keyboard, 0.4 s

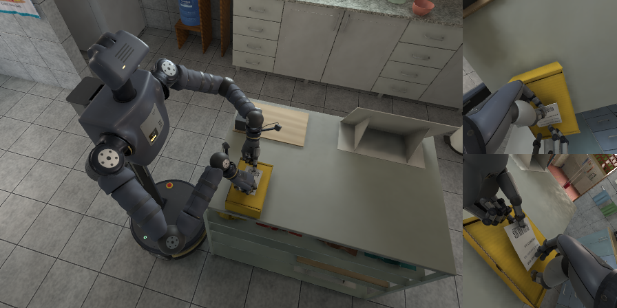R 55 1027 527, -7 100 -7, 100 7 -4, 28, tips 15 25 124, 23 68 125, 6 69 126, -10 40 67, -22 39 60. L 108 1019 617, -1 44 -90, 7 -89 -44, 0, tips 15 -41 124, 17 -54 125, 6 -45 63, -10 -43 56, -22 -42 51. Base. Camera 2002, 1 83 56, 100 -1 0

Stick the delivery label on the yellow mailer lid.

R> f16 x1 L> z10 thumb 0 8 0 index -2 -12 -1 middle 0 1 5 ring 0 2 7 little 0 1 5
